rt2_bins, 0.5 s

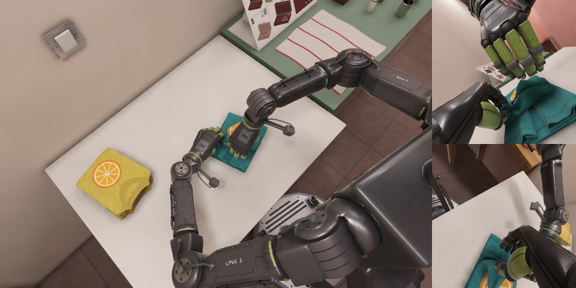R 380 136 101, 18 -25 -95, -32 90 -30, 28, tips 15 26 124, 21 69 126, 4 68 126, -13 69 122, -28 71 109. L 479 187 45, 24 -53 -81, -36 73 -58, 0, tips 17 -44 122, 22 -59 125, 4 -58 125, -12 -54 121, -28 -56 109. Base. Camera 109 400 942, 37 -20 -91, -55 -84 -4

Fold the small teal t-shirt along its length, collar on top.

0 113 127 142 139 132 120 177 128 128 128 128 128 128 128 129 128 128 128 128 128 129 128 128 128 128 128 128 128 255 128 128 128 128 128 128 128 128 128 128 128 128 128 128 128 128 128 128
